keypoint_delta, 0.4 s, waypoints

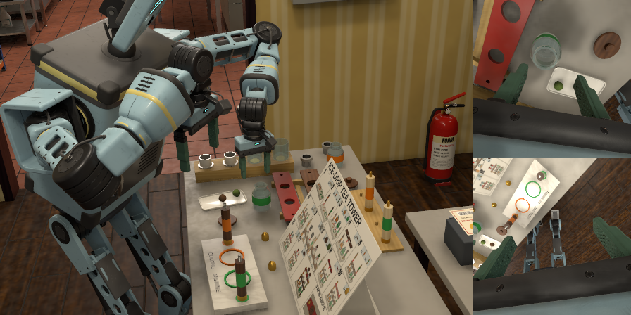R -115 621 1158, 0 100 0, -48 0 -88, 110. L 6 925 1591, -1 100 0, -93 -1 -37, 66. Base. Camera 1055, -3 48 88, 100 6 0

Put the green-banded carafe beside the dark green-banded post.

R500500500 L514500498502500498501499502 B500500500
